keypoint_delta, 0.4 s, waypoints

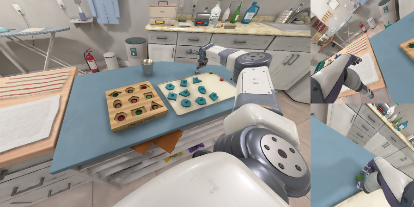R 340 435 771, 0 100 0, 36 0 93, 11, tips 15 27 124, 16 63 125, 7 43 72, -10 40 64, -21 39 58. L -438 140 203, 0 100 0, 54 0 -84, 96, tips 15 12 123, 21 -106 124, 4 -106 125, -13 -107 122, -28 -104 102. Base. Camera 1393, 0 73 68, 100 0 0

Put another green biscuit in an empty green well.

R492462492504500509496500489t500510498i501492497m500500496r500500496l501500497 L500500500500500499500500499 B500500500
